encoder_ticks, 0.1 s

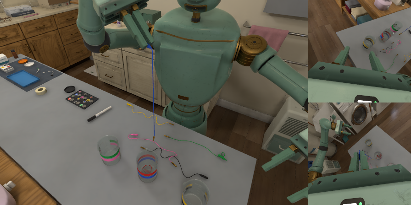R joints 114 12 -35 73 -138 127 -30, 567 -27 450, 25 66 -70, 80 -56 -24, 7. L joints 74 54 -30 86 -114 94 -59, 637 320 216, 47 -60 -64, -78 -62 0, 60. Torso joints 209. Camera 905 130 593, -70 -28 -65, -38 93 0
3341,2190,1644,2881,480,3491,1706,7,2890,2667,1707,3024,754,3120,1377,60,209

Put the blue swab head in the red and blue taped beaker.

3367,2167,1634,2807,466,3468,1714,0,2891,2667,1707,3023,754,3121,1376,60,209
